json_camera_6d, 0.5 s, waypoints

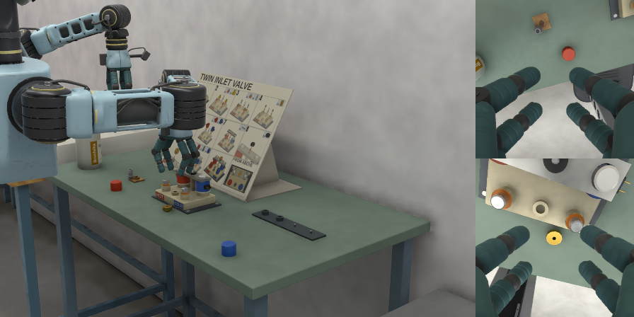R -161 24 1680, -3 98 21, 84 14 -52, 42, tips 19 -29 131, 19 29 131, -19 31 131, -19 -30 131. L -331 -173 1824, 1 96 27, 35 25 -90, 24, tips 19 20 131, 19 -20 131, -19 -19 131, -19 19 131. Base. Camera 1354, -1 -96 -27
{"right": {"position": [-0.161, 0.024, 1.680], "rotation": [0.538, -0.165, 0.827, 0.842, 0.140, -0.521], "gripper": 0.042, "thumb": [0.019, -0.029, 0.131], "index": [0.019, 0.029, 0.131], "middle": [-0.019, 0.031, 0.131], "ring": [-0.019, -0.030, 0.131]}, "left": {"position": [-0.331, -0.173, 1.824], "rotation": [0.936, -0.102, 0.338, 0.353, 0.246, -0.903], "gripper": 0.024, "thumb": [0.019, 0.020, 0.131], "index": [0.019, -0.020, 0.131], "middle": [-0.019, -0.019, 0.131], "ring": [-0.019, 0.019, 0.131]}, "base": [0.000, 0.000, 0.000]}

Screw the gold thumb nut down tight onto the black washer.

{"right": {"position": [-0.192, 0.061, 1.652], "rotation": [0.707, -0.110, 0.698, 0.705, 0.187, -0.685], "gripper": 0.036, "thumb": [0.019, -0.026, 0.131], "index": [0.019, 0.025, 0.131], "middle": [-0.019, 0.026, 0.131], "ring": [-0.019, -0.025, 0.131]}, "left": {"position": [-0.331, -0.173, 1.824], "rotation": [0.936, -0.102, 0.338, 0.353, 0.248, -0.902], "gripper": 0.024, "thumb": [0.019, 0.020, 0.132], "index": [0.019, -0.020, 0.131], "middle": [-0.019, -0.019, 0.131], "ring": [-0.019, 0.019, 0.131]}, "base": [0.000, 0.000, 0.000]}
